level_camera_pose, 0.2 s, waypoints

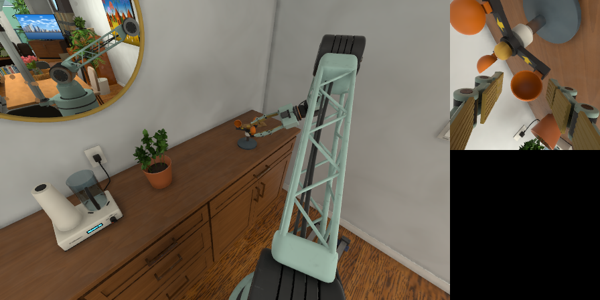R 200 606 1012, -85 50 17, 19 59 -79, 70. Camera 778, 0 61 79, 100 0 0
R550651503415550517519559421070

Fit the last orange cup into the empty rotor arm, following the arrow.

R553645502
